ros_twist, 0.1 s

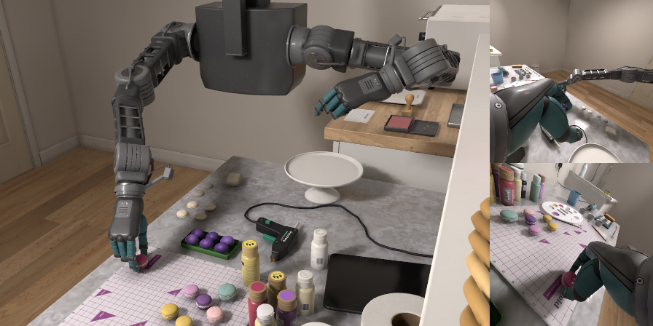R 738 48 23, -1 9 -100, 97 25 1, 18, tips 15 24 124, 15 70 125, 6 44 74, -10 40 66. L 404 372 294, -31 -62 -72, -83 55 -12, 32, tips 15 -14 124, 15 -79 126, 6 -44 74, -10 -40 66. Base. Camera 1382 612 637, -82 -38 -43, -41 91 -3

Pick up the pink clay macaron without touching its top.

right_twist: {linear: {x: 0.000, y: 0.000, z: 0.000}, angular: {x: 0.00, y: 0.00, z: 0.00}}
right_gripper: {position: 0.015}
right_thumb: {thumb_x: 0.000, thumb_y: 0.053, thumb_z: -0.009}
right_index: {index_x: 0.010, index_y: -0.044, index_z: -0.009}
right_middle: {middle_x: 0.001, middle_y: -0.001, middle_z: -0.011}
right_ring: {ring_x: 0.000, ring_y: 0.000, ring_z: 0.000}
left_twist: {linear: {x: 0.000, y: 0.000, z: 0.000}, angular: {x: 0.00, y: 0.00, z: 0.00}}
left_gripper: {position: 0.032}
left_thumb: {thumb_x: 0.000, thumb_y: 0.000, thumb_z: 0.000}
left_index: {index_x: 0.000, index_y: 0.000, index_z: 0.000}
left_middle: {middle_x: 0.000, middle_y: 0.000, middle_z: 0.000}
left_ring: {ring_x: 0.000, ring_y: 0.000, ring_z: 0.000}
cmd_vel: {linear: {x: 0.000, y: 0.000}, angular: {z: 0.00}}
